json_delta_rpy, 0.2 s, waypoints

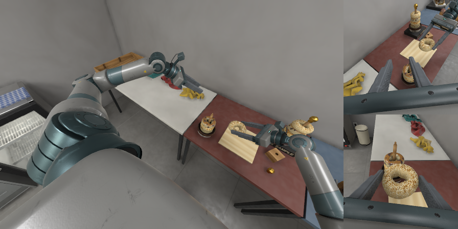R 657 -13 224, 19 81 -55, 98 -22 1, 92. L 604 267 408, 58 -58 -58, -71 -71 0, 44. Base. Camera 114 50 809, 48 41 -78, 64 -77 0

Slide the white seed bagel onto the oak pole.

{"right": {"position": {"x": -2.0, "y": 43.3, "z": 24.8}, "rotation": {"roll": 0.2, "pitch": -0.3, "yaw": 4.0}, "grip": 0.69}, "left": {"position": {"x": 0.0, "y": 0.4, "z": -0.1}}}
